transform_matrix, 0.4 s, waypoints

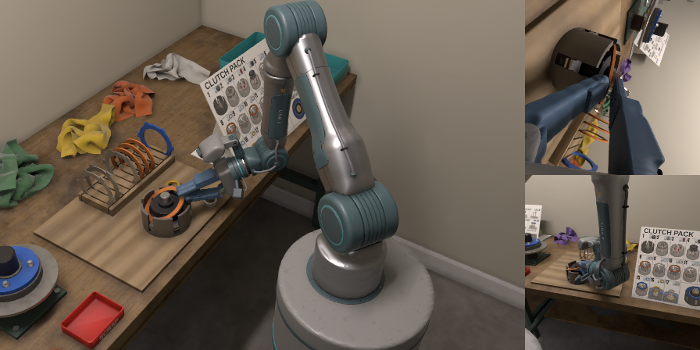R 490 97 103, 42 84 -34, 15 30 94, 8. Base. Camera -407 745 1108, 52 -55 -65, -69 -72 5
matrix: -0.892 0.155 0.424 0.490 0.451 0.298 0.841 0.097 0.004 0.942 -0.336 0.103; gripper: 0.008
base: 0.000 0.000 0.000

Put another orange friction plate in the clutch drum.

matrix: -0.894 0.353 0.276 0.485 0.448 0.692 0.566 0.096 0.009 0.630 -0.777 0.102; gripper: 0.009
